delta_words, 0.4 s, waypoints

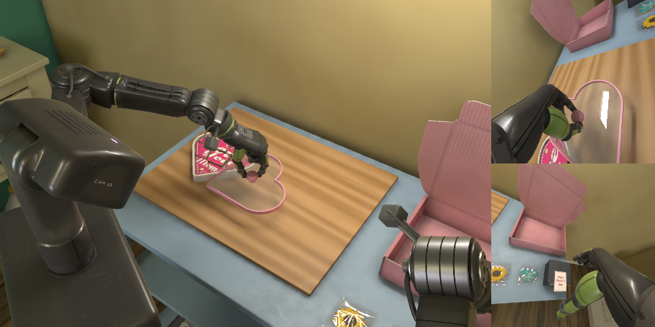R 292 614 373, 0 100 1, 88 -1 47, 96, tips 15 -12 123, 21 106 124, 4 106 125, -13 107 122, -28 104 102. L 6 812 888, 3 100 1, -100 3 -3, 11, tips 15 -28 124, 15 -64 126, 7 -44 64, -10 -41 57, -22 -41 52. Base. Camera 903, -1 66 75, 100 1 0

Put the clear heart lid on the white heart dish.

R right 0 L left 52 up 11 away 79 ccw 29 tipright 1 close 11t501487497i502512497m500500499r499499499l500499500
